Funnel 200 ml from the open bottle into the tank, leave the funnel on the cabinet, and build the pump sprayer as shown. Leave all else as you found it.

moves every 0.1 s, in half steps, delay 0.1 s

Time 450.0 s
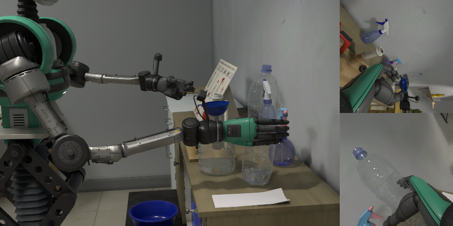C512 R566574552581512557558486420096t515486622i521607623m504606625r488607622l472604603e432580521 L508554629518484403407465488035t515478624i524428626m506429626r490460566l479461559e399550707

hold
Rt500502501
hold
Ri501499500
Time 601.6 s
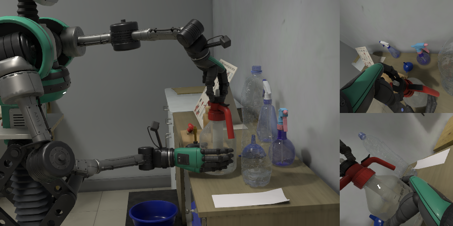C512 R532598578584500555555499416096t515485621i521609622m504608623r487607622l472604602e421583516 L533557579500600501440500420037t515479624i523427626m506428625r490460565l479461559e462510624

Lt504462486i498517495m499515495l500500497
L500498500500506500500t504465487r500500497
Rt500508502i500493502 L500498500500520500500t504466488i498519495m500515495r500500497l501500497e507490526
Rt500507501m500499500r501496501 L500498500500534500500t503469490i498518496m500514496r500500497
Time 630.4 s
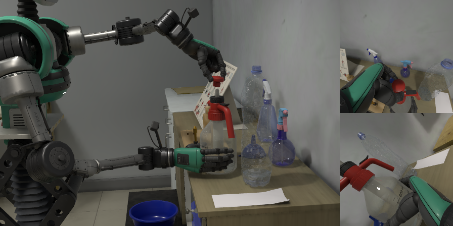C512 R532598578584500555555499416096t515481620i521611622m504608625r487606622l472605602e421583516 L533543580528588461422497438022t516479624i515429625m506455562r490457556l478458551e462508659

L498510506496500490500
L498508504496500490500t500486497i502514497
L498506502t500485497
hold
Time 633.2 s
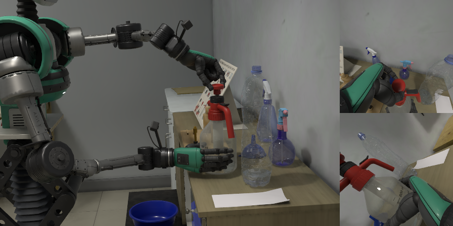C512 R532598578584500555555499416096t515481620i521611622m504608625r487606622l472605602e421583516 L533549581535584459422503438021t516478624i516430625m506455562r490457556l478458551e462512663

L500528500502500504500t501472492i503527492
Lt501473492i503526492
L500528498t500474493i504525493
Lt500475493i504524493
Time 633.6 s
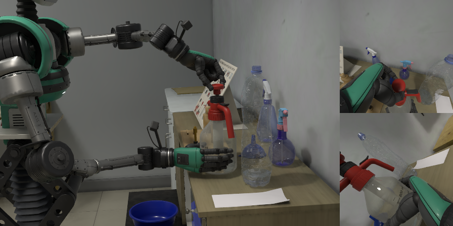C512 R532598578584500555555499416096t515481620i521611622m504608625r487606622l472605602e421583516 L533549581536584459421503438021t518479624i515430625m506455562r490457556l478458551e462512663

Li503523494
Lt499476494
Lt499474493i502525493
L500514498i503525492
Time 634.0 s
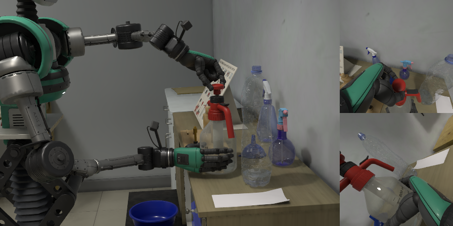C512 R532598578584500555555499416096t515481620i521611622m504608625r487606622l472605602e421583516 L533549581536584459422503438021t518479624i516430625m506455562r490457556l478458551e462512663

L500502498
L502490498
L500480498
L500470498t502475493i503524493
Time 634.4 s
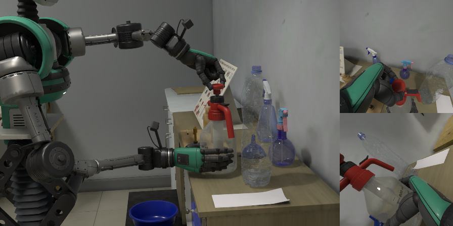C512 R532598578584500555555500416096t515481620i521611622m504608625r487606622l472605602e421584516 L533548581534585460421502438021t516479624i516430625m506455562r490457556l478458551e462512663

L498468500
L498478500t503476494i503523494
hold
Lt504477494i503522494
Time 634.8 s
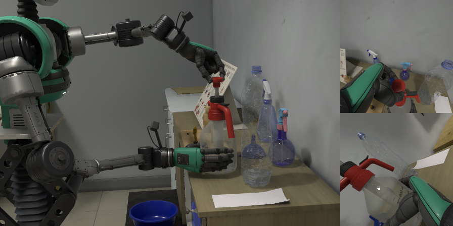C512 R532598578584500555555499416096t515481620i521611622m504608625r487606622l472605602e421583516 L533543581534585460421502438021t515479624i516430625m506455562r490457556l478458551e462510662

Lt504479495i502520494
L500500500t503481496i501518495
Lt503482496i501517495
L500502500t503483496i501516496
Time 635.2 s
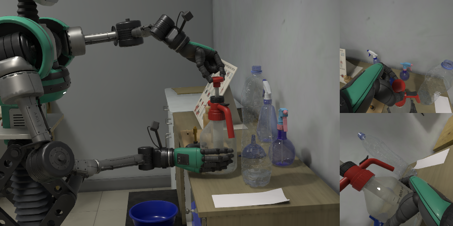C512 R532598578584500555555499416096t515481620i521611622m504608625r487606622l472605602e421583516 L533543581534585460421502438022t516479625i515430625m506455562r490457556l478458551e462510662

L500510500i502515496e500498500
L500520500t503483496e500500500
L498526500t503482496i502516496
L498526500t502486497i501513497
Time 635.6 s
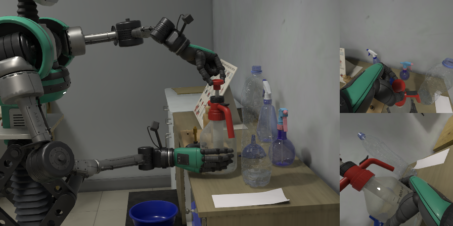C512 R532598578584500555555499416096t515481620i521610622m504608625r487606622l472605602e421584516 L533546581534585460421502438022t517479624i515430625m506455562r490457556l478458551e462509662

L498518500t500495499i500504499
Lt500501500i500499500
Lt500501500
Lt500502500i500499500
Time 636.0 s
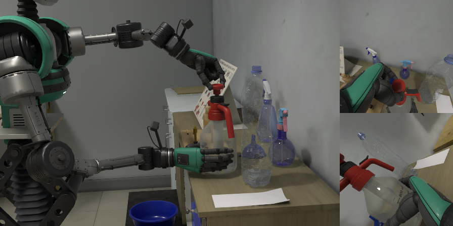C512 R532598578584500555555499416096t515481620i521610622m504608625r487606622l472605602e421583516 L533549581534585460421502438024t516480624i514428625m506455562r490457556l478458551e462511663

Lt500502500i500498500
Lt500505500i501494500m500500502r500501501l500501501
Lt499509500i501488500m500501506r500503503l500501504
Li501491500m500502507r500502506l500501503
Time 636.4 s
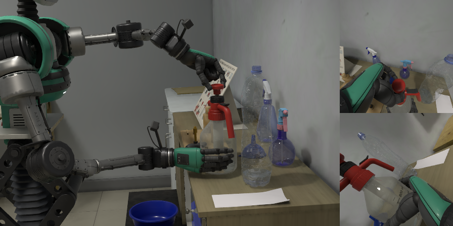C512 R532598578584500555555499416096t515481620i521610622m504608625r487606622l472605602e421583516 L533549581534585460421502438029t516484625i515424625m506455563r490458557l478459552e462511663

Lt499505500i500495500m500501507r500501504l501501506
Lm500500506r500500503
Lr500500502
L500496500r500500502l500500502
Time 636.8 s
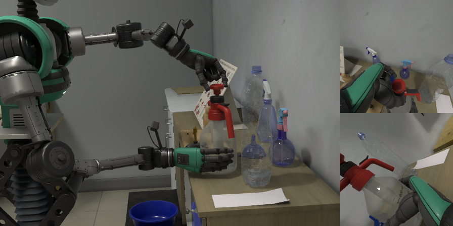C512 R532598578584500555555499416096t515481620i521610622m504608625r487606622l472605602e421583516 L533549581534585460421502438039t515490625i515417625m506457572r490460562l479460558e462511663

L498480502m500500501r500500502
L496460504m500500501r500500502
L496450506r500500502l500501501
L496454506r500500502
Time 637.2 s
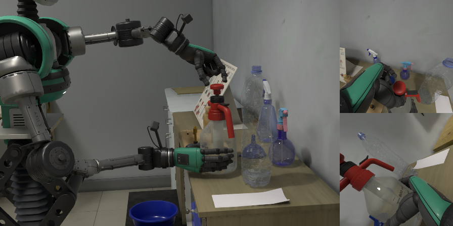C512 R532598578584500555555499416096t515481620i521610622m504608625r487606622l472605602e421583516 L532544581534585459422502438039t515490625i515417625m506457574r490460564l478460559e462510663

L498472504
hold
hold
hold
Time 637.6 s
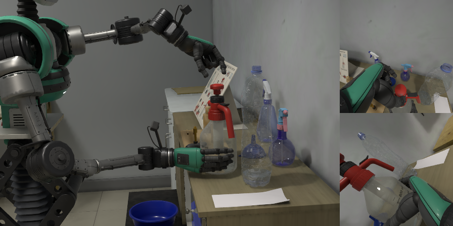C512 R532598578584500555555499416096t515481620i521610622m504608625r487606622l472605602e421583516 L532539582534585460421502438039t515490625i515417625m506457574r490460566l478461560e461507664

Li500499500m500500501
Lt500505500i502493501m499499511
Lt500513500i505489501m498486535
Lt500519499i507482499m499463547
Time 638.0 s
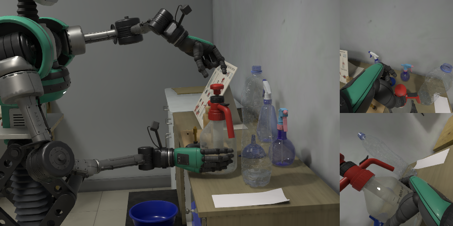C512 R532598578584500555555499416096t515481620i521610622m504608625r487606622l472605602e421583516 L532539582534585460421502438040t515491625i515415626m506457577r490460566l478461560e461507664

Lt500518498i506487499m501442538
Li504490499m502455518
Li502495499m502473502
Lm500488499
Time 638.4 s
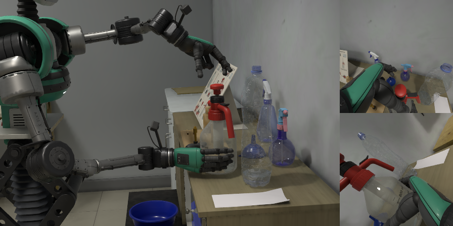C512 R532598578584500555555499416096t515481620i521610622m504608625r487606622l472605602e421583516 L532539582534585459421502438095t515511623i523397625m506406626r490460566l478461560e461507664

hold
hold
hold
hold
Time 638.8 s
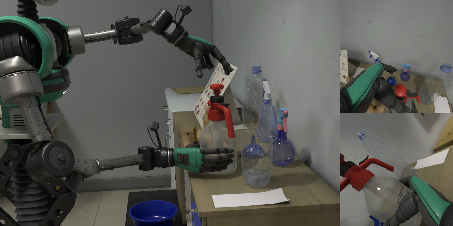C512 R532598578584500555555499416096t515481620i521610622m504608625r487606622l472605602e421583516 L532539582534585460421502438096t515512623i523395625m506394625r490460566l478461560e461507664

hold
hold
hold
hold
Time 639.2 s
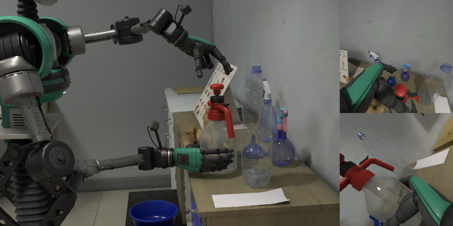C512 R532598578584500555555499416096t515481620i521610622m504608625r487606622l472605602e421583516 L532539582534585460421502438096t515512623i523395625m506394625r490460566l478461560e461507664

hold
hold
hold
hold
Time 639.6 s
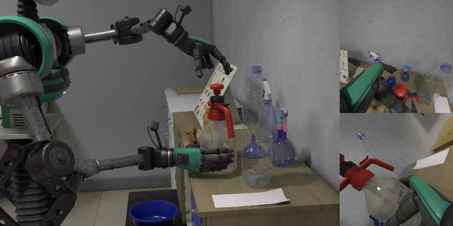C512 R532598578584500555555499416096t515481620i521610622m504608625r487606622l472605602e421583516 L532539582534585460421502438096t515512623i523395625m506394625r490460566l478461560e461507664

hold
hold
hold
hold
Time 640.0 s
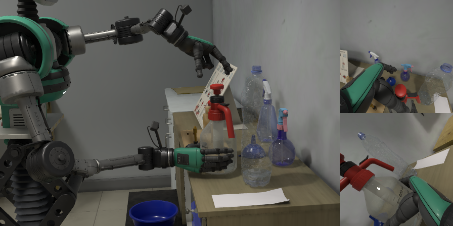C512 R532598578584500555555499416096t515481620i521610622m504608625r487606622l472605602e421583516 L532539582534585460421502438096t515512623i523395625m506394625r490460566l478461560e461507664

hold
hold
hold
hold
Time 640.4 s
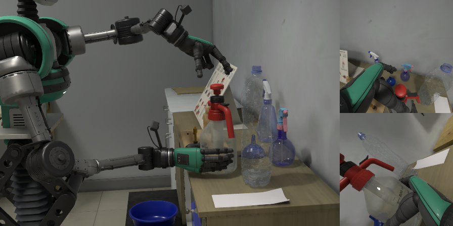C512 R532598578584500555555499416096t515481620i521610622m504608625r487606622l472605602e421583516 L532539582534585460421502438096t515512623i523395625m506394625r490460566l478461560e461507664

hold
hold
hold
hold
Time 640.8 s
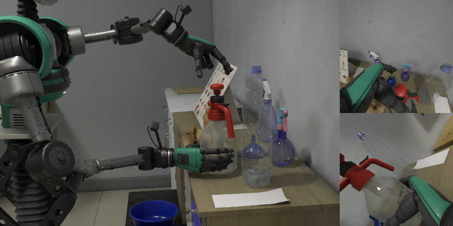C512 R532598578584500555555499416096t515481620i521610622m504608625r487606622l472605602e421583516 L532539582534585460421502438096t515512623i523395625m506394625r490460566l478461560e461507664

hold
hold
hold
hold
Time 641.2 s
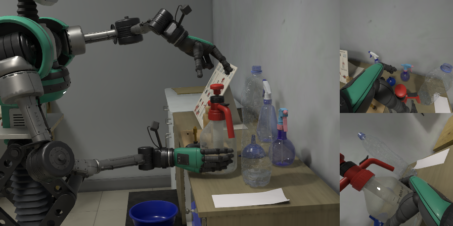C512 R532598578584500555555499416096t515481620i521610622m504608625r487606622l472605602e421583516 L532539582534585460421502438096t515512623i523395625m506394625r490460566l478461560e461507664

hold
hold
hold
hold
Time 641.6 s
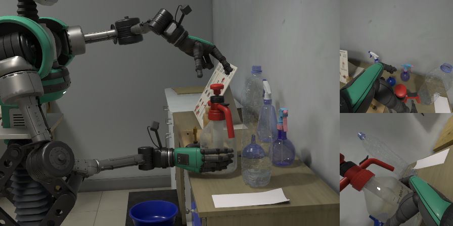C512 R532598578584500555555499416096t515481620i521610622m504608625r487606622l472605602e421583516 L532539582534585460421502438096t515512623i523395625m506394625r490460566l478461560e461507664

hold
hold
hold
hold
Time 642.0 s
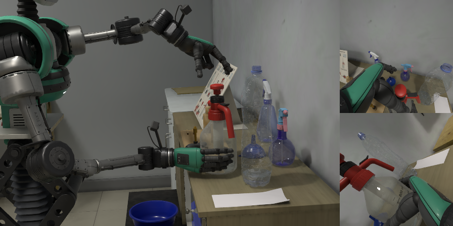C512 R532598578584500555555499416096t515481620i521610622m504608625r487606622l472605602e421583516 L532539582534585460421502438096t515512623i523395625m506394625r490460566l478461560e461507664

hold
hold
hold
hold
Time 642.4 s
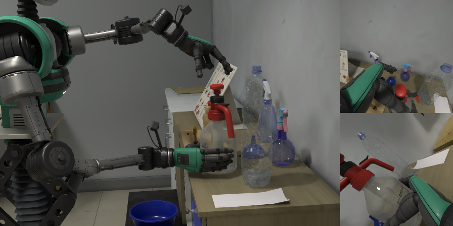C512 R532598578584500555555499416096t515481620i521610622m504608625r487606622l472605602e421583516 L532539582534585460421502438096t515512623i523395625m506394625r490460566l478461560e461507664

hold
hold
hold
hold
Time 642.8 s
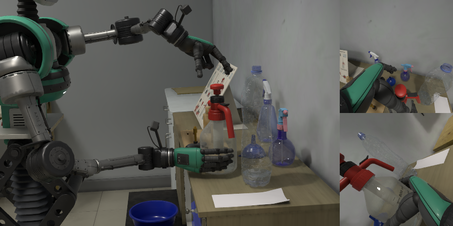C512 R532598578584500555555499416096t515481620i521610622m504608625r487606622l472605602e421583516 L532539582534585460421502438096t515512623i523395625m506394625r490460566l478461560e461507664

hold
hold
hold
hold
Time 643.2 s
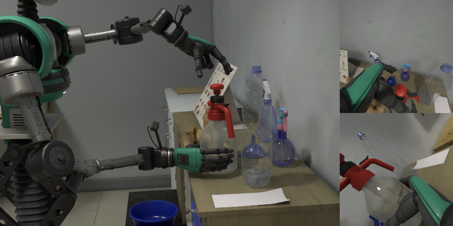C512 R532598578584500555555499416096t515481620i521610622m504608625r487606622l472605602e421583516 L532539582534585460421502438096t515512623i523395625m506394625r490460566l478461560e461507664

hold
hold
hold
hold
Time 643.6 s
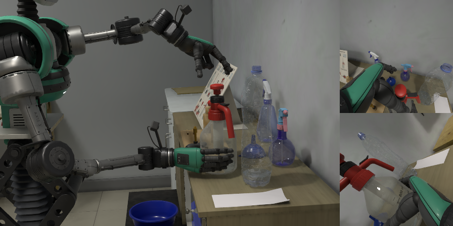C512 R532598578584500555555499416096t515481620i521610622m504608625r487606622l472605602e421583516 L532539582534585460421502438096t515512623i523395625m506394625r490460566l478461560e461507664

hold
hold
hold
hold
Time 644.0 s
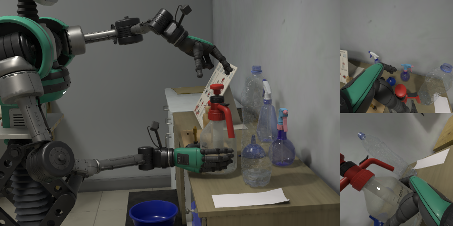C512 R532598578584500555555499416096t515481620i521610622m504608625r487606622l472605602e421583516 L532539582534585460421502438096t515512623i523395625m506394625r490460566l478461560e461507664

hold
hold
hold
hold
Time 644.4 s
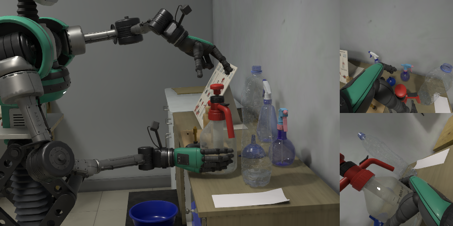C512 R532598578584500555555499416096t515481620i521610622m504608625r487606622l472605602e421583516 L532539582534585460421502438096t515512623i523395625m506394625r490460566l478461560e461507664

hold
hold
hold
hold
